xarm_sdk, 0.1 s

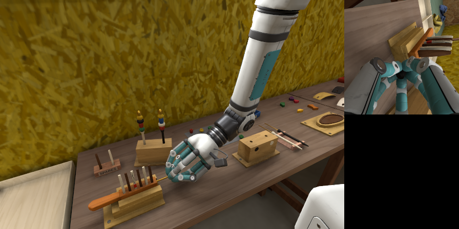R 409 348 47, -30 82 -49, 84 47 27, 8, tips 0 -11 145, 12 -4 146, 7 11 145, -7 9 146, -11 -4 146. Base. Camera 59 343 424, 89 -1 -46, -5 -100 -7
arm.set_servo_cartesian([409.0, 348.3, 47.0, 151.1, -55.9, 144.1])
arm.set_gripper_position(41)
arm.move_thumb(0.0, -10.7, 145.4)
arm.move_index(11.8, -4.3, 145.7)
arm.move_middle(7.4, 10.9, 145.3)
arm.move_ring(-6.8, 9.1, 145.8)
arm.move_little(-10.8, -3.6, 145.6)
base.move(0.0, 0.0, 0.0)

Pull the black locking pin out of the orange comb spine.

arm.set_servo_cartesian([415.1, 332.6, 46.9, 151.6, -55.5, 143.7])
arm.set_gripper_position(181)
arm.move_thumb(0.0, 18.0, 122.5)
arm.move_index(-26.5, 10.4, 107.7)
arm.move_middle(-15.0, -23.0, 109.3)
arm.move_ring(18.0, -23.0, 106.8)
arm.move_little(27.0, 8.4, 109.6)
base.move(-0.2, -0.2, 0.0)
